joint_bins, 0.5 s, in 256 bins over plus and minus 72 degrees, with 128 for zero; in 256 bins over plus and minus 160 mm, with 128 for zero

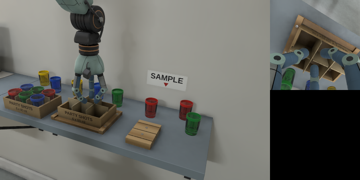R joints 14 18 107 4 44 -95, 431 -110 95, 0 0 -100, 20 98 0, 30, tips 0 -22 147, 17 10 147, -25 13 149. Torso joints 193. Base. Camera -172 -366 405, 91 16 -39, 20 -98 5

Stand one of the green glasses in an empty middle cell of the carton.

148 129 122 131 121 126 109 128 124 128 131 130 127 129 128 127 128 128 128 128
